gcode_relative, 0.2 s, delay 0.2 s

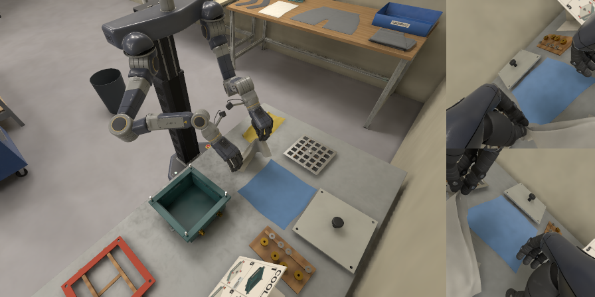R 562 -198 118, 7 1 -100, 99 15 7, 48, tips 14 15 124, 22 79 125, 4 78 125, -12 78 121, -28 80 110. L 587 -35 153, 14 -3 -99, -97 22 -14, 0, tips 9 -41 124, 18 -50 125, 4 -55 127, -12 -47 122, -28 -49 109. Base. Camera 976 -631 916, -47 44 -76, 73 68 -5

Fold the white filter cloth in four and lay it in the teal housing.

T1 G91 G1 X-4.2 Y8.6 Z-15.1 A-0.3 B0.9 C-0.1 S47.2
